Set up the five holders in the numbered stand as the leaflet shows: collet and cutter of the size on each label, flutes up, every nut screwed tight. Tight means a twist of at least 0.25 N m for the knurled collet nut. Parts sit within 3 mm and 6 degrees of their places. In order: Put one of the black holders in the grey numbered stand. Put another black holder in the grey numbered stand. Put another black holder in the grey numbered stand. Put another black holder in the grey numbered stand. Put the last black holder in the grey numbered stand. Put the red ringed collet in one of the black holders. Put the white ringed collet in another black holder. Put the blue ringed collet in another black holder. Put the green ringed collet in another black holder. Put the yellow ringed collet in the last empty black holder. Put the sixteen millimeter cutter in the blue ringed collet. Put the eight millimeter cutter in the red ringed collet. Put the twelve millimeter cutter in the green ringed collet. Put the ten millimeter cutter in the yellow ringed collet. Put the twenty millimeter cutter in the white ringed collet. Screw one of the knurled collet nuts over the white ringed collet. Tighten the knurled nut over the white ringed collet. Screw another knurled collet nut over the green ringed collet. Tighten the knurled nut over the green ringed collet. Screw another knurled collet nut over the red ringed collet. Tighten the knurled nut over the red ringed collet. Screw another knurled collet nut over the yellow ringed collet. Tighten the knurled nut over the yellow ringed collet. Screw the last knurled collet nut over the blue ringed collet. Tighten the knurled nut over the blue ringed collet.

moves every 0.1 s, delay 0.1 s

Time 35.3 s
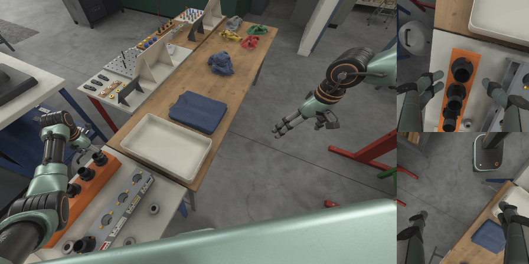C555 R584612332500600500401500484126t500425646i512574647m488574647e626517274 L377671340500600500596500471070t500544646i512457646m488457646e405609265

L499516499
L499525499
L500530499
L500529498
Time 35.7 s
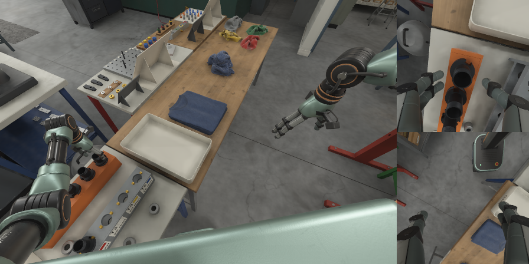C555 R584612332500600500401500484126t500425646i512574647m488574647e626517274 L376677340500600500596500471070t500544646i512457646m488457646e406609267

L500523499t500496500i500504500m500504500
L500515499t500488500i500512500m500512500
L500510498t500488500
L500504498t500491499i500507500m500507500
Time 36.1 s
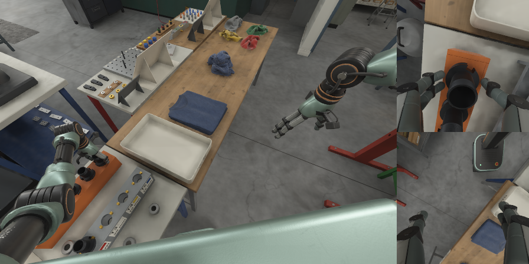C555 R584612332500600500401500484126t500425646i512574647m488574647e626517274 L377688340500600500596500471062t500540646i512461647m488461646e408608270

Lt500480495i500515497m500514497
Lt500467489i500525494m500524494
Lt500466488i500527493m500526493
L500500498t500464487i500530492m500529492
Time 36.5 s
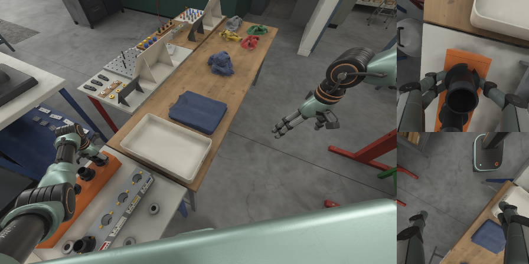C555 R584612332500600500401500484126t500425646i512574647m488574647e626517275 L376689340500600500596500471054t500536645i512464646m488465646e408608270

L500494499
L500485499
L499471499
L500458499
